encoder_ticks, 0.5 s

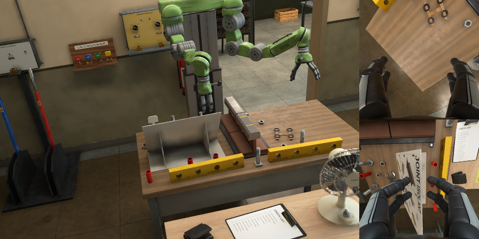R joints -4 57 39 7 46 -129 50, 692 -154 305, 0 0 -100, 100 -1 0, 34, tips 18 -25 147, 18 25 146, -18 25 146, -18 -25 146. L joints 42 1 71 51 68 -145 66, 482 500 270, 25 0 -97, -68 -71 -18, 126, tips 18 74 147, 18 -74 147, -18 -74 147, -18 74 147. Torso joints 781. Base. Camera 2199 -454 1099, -87 9 -48, 17 98 -12
2002,2693,2488,2131,2573,586,2621,34,18,-25,147,18,25,146,-18,25,146,-18,-25,146,2525,2058,2851,2632,2821,402,2793,126,18,74,147,18,-74,147,-18,-74,147,-18,74,147,781,0,0,2048

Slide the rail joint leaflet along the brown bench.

1994,2641,2475,2167,2538,640,2590,34,18,-25,147,18,25,147,-18,25,147,-18,-25,147,2525,2058,2852,2632,2821,402,2794,126,18,74,147,18,-74,147,-18,-74,147,-18,74,147,781,0,0,2048
